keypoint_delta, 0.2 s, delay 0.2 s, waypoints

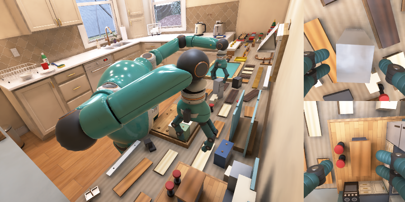R 78 358 347, 1 100 0, 82 0 -58, 59, tips 0 -38 145, 12 37 146, -12 38 146. L 410 491 1023, 0 100 0, 47 -1 -88, 68, tips 0 43 145, 12 -42 147, -12 -42 146. Base. Camera 639, -7 51 86, 99 13 0

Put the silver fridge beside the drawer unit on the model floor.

R500500500497500504504500499t500500500m500500500 L500523500490500516509500484t500488499i500510499m500510499 B500499500
